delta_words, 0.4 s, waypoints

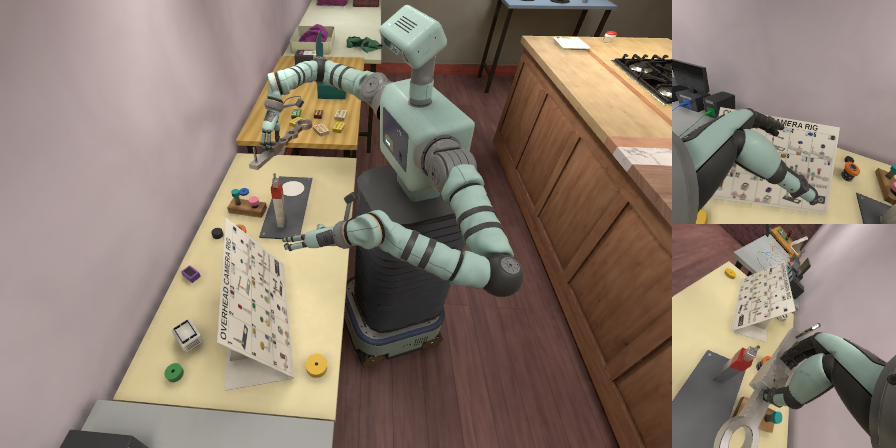R -226 679 1085, 0 100 -1, -43 -1 -90, 36, tips 12 15 105, 17 63 105, 3 64 105. L -89 660 634, -46 57 68, 83 1 55, 81, tips 13 10 103, 18 -89 104, 3 -89 105. Base. Camera 1762, -1 70 71, 100 1 0

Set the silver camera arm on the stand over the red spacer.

R right 7 down 5 near 74 tipaway 1 ccw 20 close 15t502528491i500483496m501490497 L near 1 tipaway 0
